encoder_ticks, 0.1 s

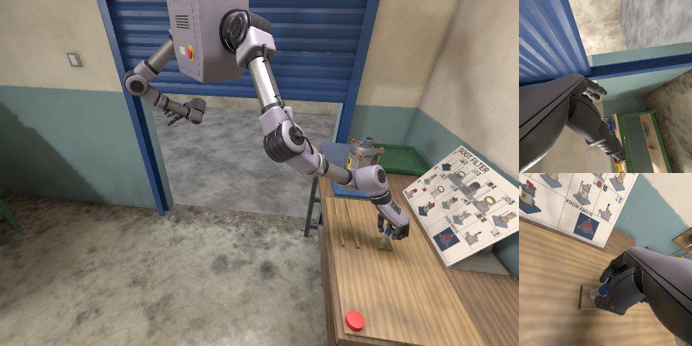R joints -18 44 72 7 -44 80, 303 -687 931, 0 1 -100, 39 -92 0, 26, tips 15 26 124, 22 67 126, 5 67 126, -11 40 66, -27 38 59. L joints -57 12 115 -43 -111 73, -87 464 1054, -83 26 -49, -21 -96 -16, 96, tips 15 12 123, 26 -105 124, 5 -106 125, -16 -106 122, -40 -102 103. Torso joints 682. Base. Camera -399 -910 1543, 48 69 -54, 83 -56 1
1848,2550,2870,2129,1542,2960,26,15,26,124,22,67,126,5,67,126,-11,40,66,-27,38,59,1394,2190,3355,1557,784,2879,96,15,12,123,26,-105,124,5,-106,125,-16,-106,122,-40,-102,103,682,0,0,2048

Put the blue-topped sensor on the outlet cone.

1848,2550,2870,2129,1542,2960,17,15,30,124,21,61,126,5,61,126,-11,40,66,-27,38,59,1394,2190,3355,1557,784,2879,96,15,12,123,26,-105,124,5,-106,125,-16,-106,122,-40,-102,103,682,0,0,2048
